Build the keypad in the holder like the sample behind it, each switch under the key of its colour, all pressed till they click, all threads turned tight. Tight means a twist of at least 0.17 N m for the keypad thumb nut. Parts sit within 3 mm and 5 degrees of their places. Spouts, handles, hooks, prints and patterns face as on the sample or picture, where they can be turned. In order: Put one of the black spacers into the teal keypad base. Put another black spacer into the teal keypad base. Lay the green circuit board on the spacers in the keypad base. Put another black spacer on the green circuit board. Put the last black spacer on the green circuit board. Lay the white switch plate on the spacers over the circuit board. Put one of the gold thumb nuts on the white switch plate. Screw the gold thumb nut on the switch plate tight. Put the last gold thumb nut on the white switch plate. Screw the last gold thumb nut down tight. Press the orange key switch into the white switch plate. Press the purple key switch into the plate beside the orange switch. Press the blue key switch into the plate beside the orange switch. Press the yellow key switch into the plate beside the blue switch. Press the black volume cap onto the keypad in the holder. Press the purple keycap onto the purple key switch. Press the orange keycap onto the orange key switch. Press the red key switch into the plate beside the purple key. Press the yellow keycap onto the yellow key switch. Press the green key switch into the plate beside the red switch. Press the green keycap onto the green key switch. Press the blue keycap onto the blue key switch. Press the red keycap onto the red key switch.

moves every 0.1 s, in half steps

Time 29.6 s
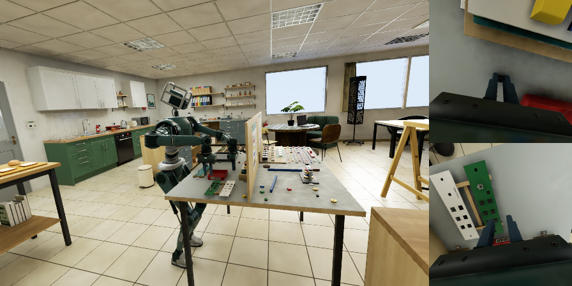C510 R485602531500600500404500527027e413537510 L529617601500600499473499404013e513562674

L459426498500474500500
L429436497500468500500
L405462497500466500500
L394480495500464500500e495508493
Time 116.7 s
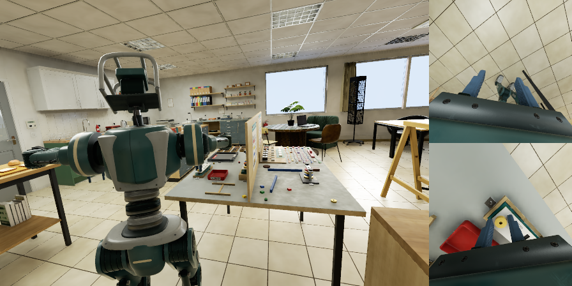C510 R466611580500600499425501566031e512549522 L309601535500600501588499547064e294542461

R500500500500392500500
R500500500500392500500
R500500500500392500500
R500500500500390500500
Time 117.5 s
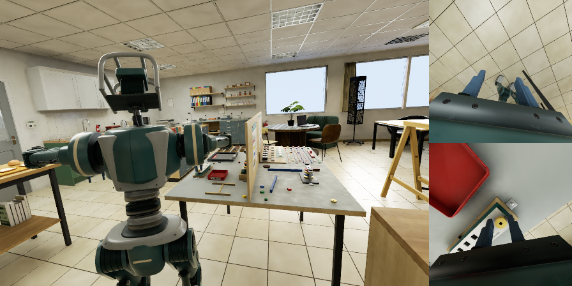C510 R466611580500600500433500426031e513547522 L309601535500600501588499547064e294542461

R500500500500390500500e500488503
R500498500500392500500
R500498500500392500500
R500500500500392500500
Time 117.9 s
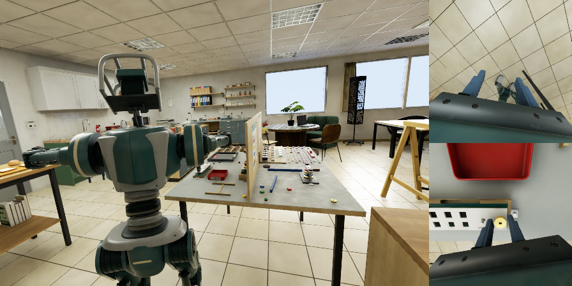C510 R466611580500600500494500400031e513546522 L309601535500600501588499547064e294543461

R500502500500392500500
R500500500500392500500
R500500500500390500500
R500500500500392500500
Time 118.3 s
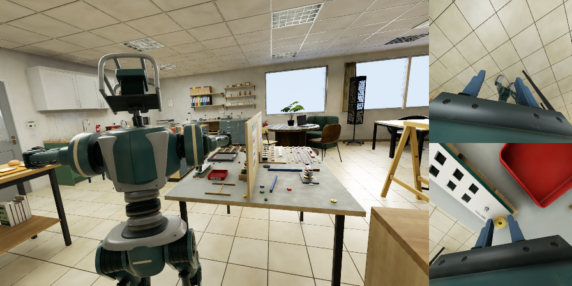C510 R466611580500600500573500432031e513546522 L309601535500600501588499547064e294543461

R500500500500392500500
R500500500500392500500
R500500500499392499500
R500500500499398499500
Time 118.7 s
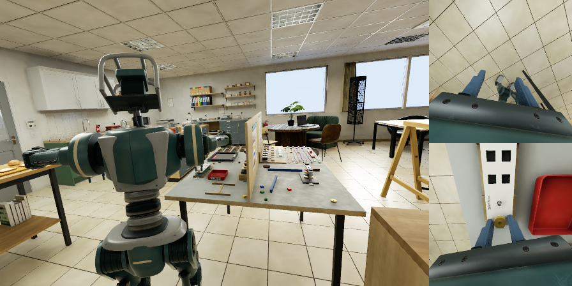C510 R466611580501600499600499502031e513545522 L309601535500600501588499547064e294543461

R500500500500434500500
R500500500
hold
hold
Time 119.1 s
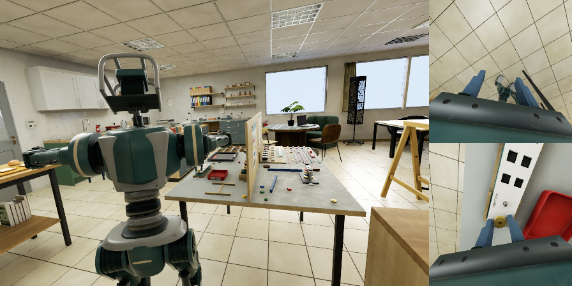C510 R466611580501600500598500522031e513545522 L309601535500600501588499547064e294543461

R500500500500506500484
R500500500500518500500
R500500500500552500500
R500500500500586500500
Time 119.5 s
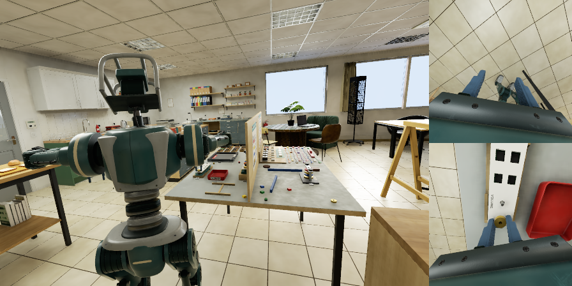C510 R466611580501600500600499497024e513545523 L309601535500600501588499547064e294543461

R500500500500604500500
R500500500500608500500
R501500499500608500500
R501500499500608500500
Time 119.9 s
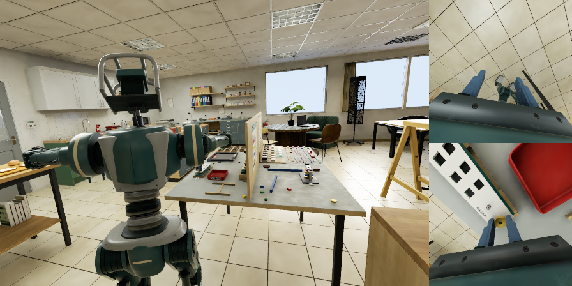C510 R466611580500600500570499429024e513546522 L309601535500600500588499547064e294543461

R501500499500610500500e499498501
R501500499500610500500
R501500499500610500500
R503500500500608500500
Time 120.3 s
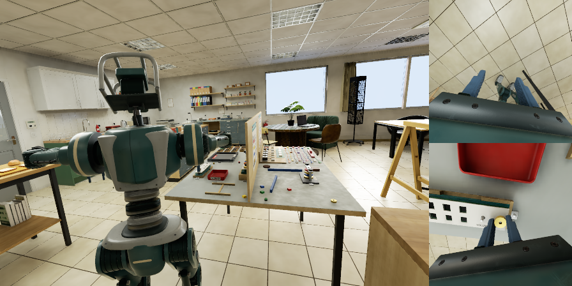C510 R466611580500600500499500400024e513546522 L309601535500600500588499547064e294542461

R503500500500608500500
R501500499500608500500
R501500499500608500500
R501502499500608500500
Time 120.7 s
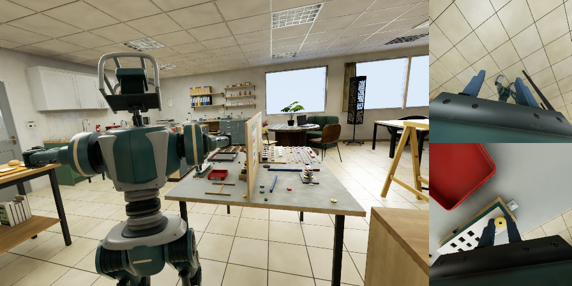C510 R466611580500600500429500429024e513547522 L309601535500600500588499547064e294542461

R501502499500608500500
R501502499500604500500
R501500499500578500500
R501500499499552499500
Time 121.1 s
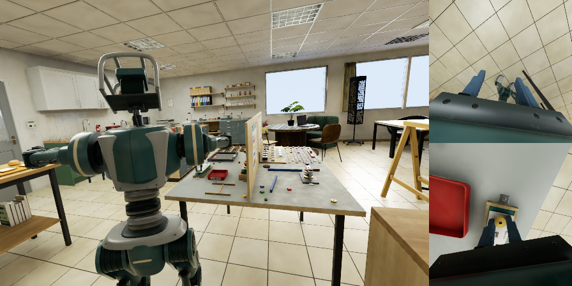C510 R466611580500600500402500482024e513548522 L309601535500600501588499547064e294542461

R501500499499540499500
R501500499500536500500e500492503
R501500499500534500500
R501500499500540500500
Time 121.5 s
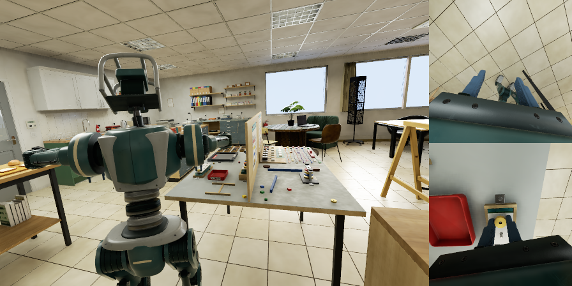C510 R466611580500600500401500513024e513547522 L309601535500600500588499547064e294543461

R501500499500564500500
R501502499500590500500
R501502499500604500500
R500502500500604500500
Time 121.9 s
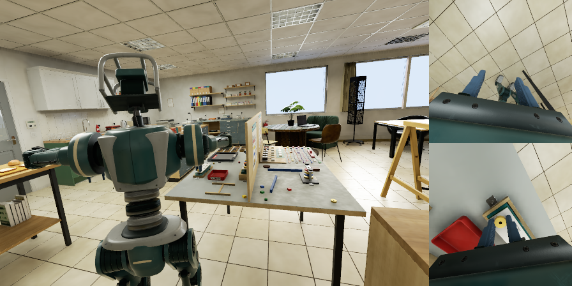C510 R466611580500600500428500570024e513548522 L309601535500600501588499547064e294542461

R500502500500580500500
R500502500500552500500
R500500500499540501500
R500500500499536501500
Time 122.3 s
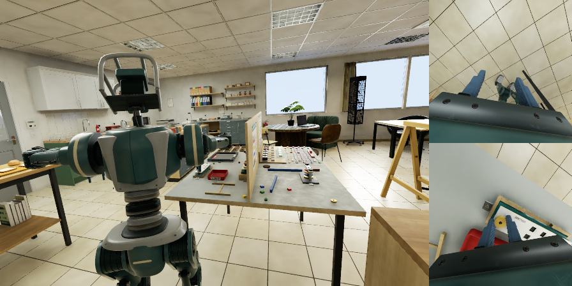C510 R466611580500600500461500592024e513548522 L309601535500600501588499547064e294543461

R500500500500536500500
R500500500500540500500
R500502500500564500500
R500502500500590500500
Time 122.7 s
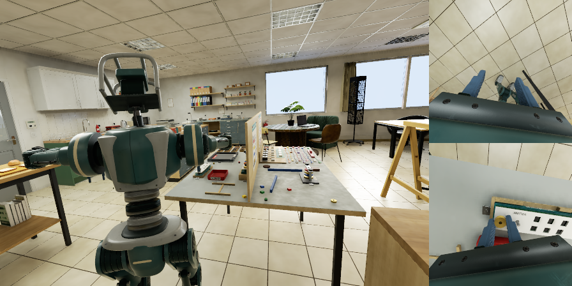C510 R466611580501600500498500600024e513549522 L309601535500600501588499547064e294543461

R500502500500604500500
R500502500500602500500
R500502500500566500500
R500502500500526500500
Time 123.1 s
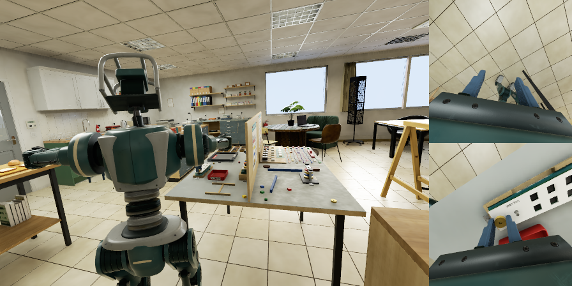C510 R466611580501600500553500585024e512550522 L309601535500600501588499547064e294543461

hold
hold
R500502500500494500510
R500502500500484500507
R500502500500448500500
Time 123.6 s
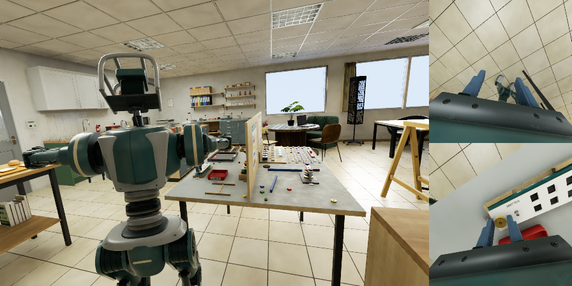C510 R466612580501600500549500587032e512550522 L309601535500600501588499547064e294543461

R500498500500414500500
R500498500500396500500
R500498500500394500500
R501500501500392500500
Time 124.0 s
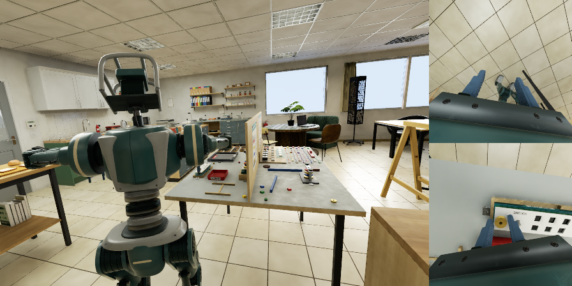C510 R466611580501600500484500599031e513549522 L309601535500600501588499547064e294543461

R501500501500390500500
R500500500500392500500
R500500500500392500500
R500500500500392500500
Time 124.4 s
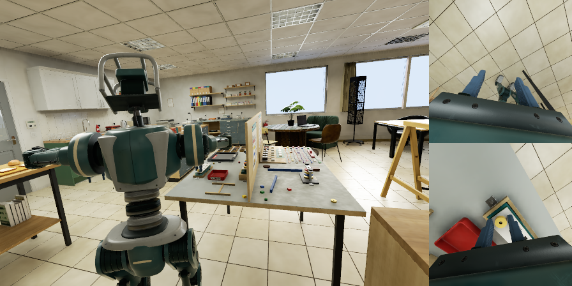C510 R466611580501600500419501559031e513548522 L309601535500600501588499547064e294543461

R500500500500390500500
R500500500500392500500
R500500500500392500500
R500500500500392500500e500492500
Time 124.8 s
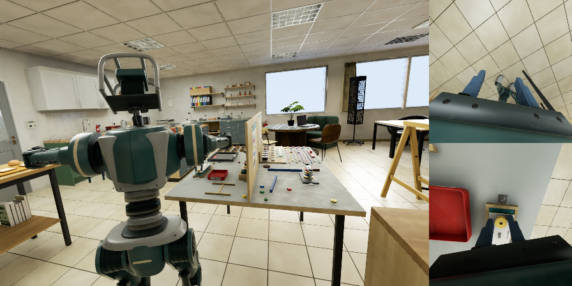C510 R466611580501600500401500485031e513548522 L309601535500600501588499547064e294543461

R500500500500390500500
R499500501500392500500
R500500500500392500500
R500500500500392500500
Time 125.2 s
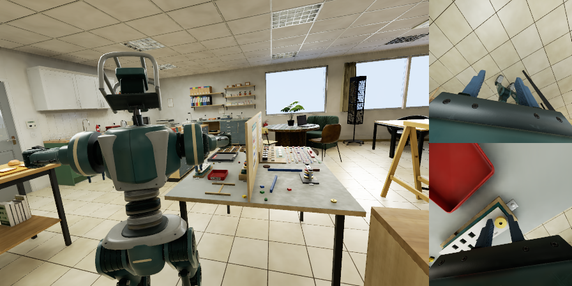C510 R466611580500600500441500419031e513547522 L309601535500600500588499547064e294542461

R500500500500392500500
R500500500500392500500
R500500500500392500500
R500500500500392500500
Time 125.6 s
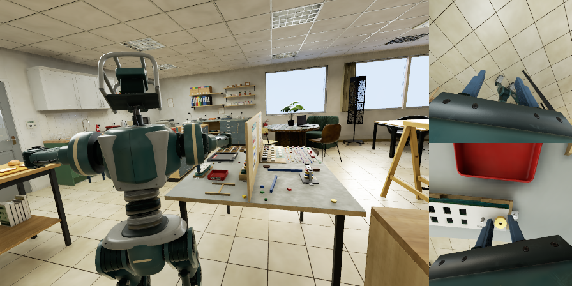C510 R466611580500600500514500401031e513546522 L309601535500600501588499547064e294542461

R500500500500390500500
R500500500500390500500
R500500500500392500500
R500500500499394499500
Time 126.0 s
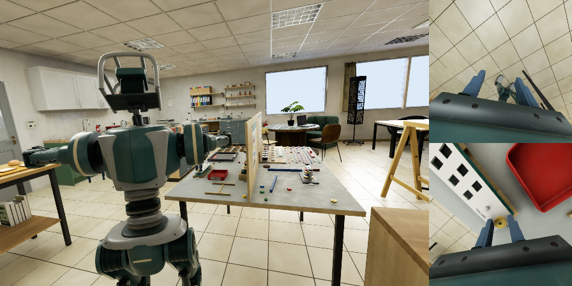C510 R466611580500600500580500440031e513546522 L309601535500600501588499547064e294542461

R500500500499392499500
R499500499500392500500
R500500500500400500500
R500500500500434500500
